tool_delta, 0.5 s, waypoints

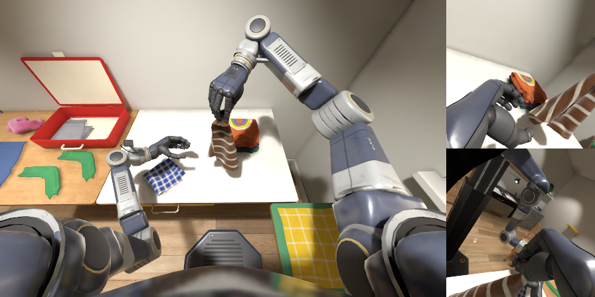R 6 306 328, -20 93 -30, -53 -36 -77, 0, tips 11 44 124, 21 45 124, 1 51 127, -12 47 122, -28 49 110. L -161 514 358, 94 30 -14, -15 0 -99, 47, tips 15 -16 124, 21 -78 125, 4 -78 126, -12 -78 122, -28 -80 109. Base. Head 0 54. Camera 1430, 0 82 58, 100 0 0

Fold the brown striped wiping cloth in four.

R500500500500500500500t509535480i497482490m503486493r500500500l500501499 L500513516501502500490t500495500i500505500m500505500r500505500l500504500 B500500500 E501500
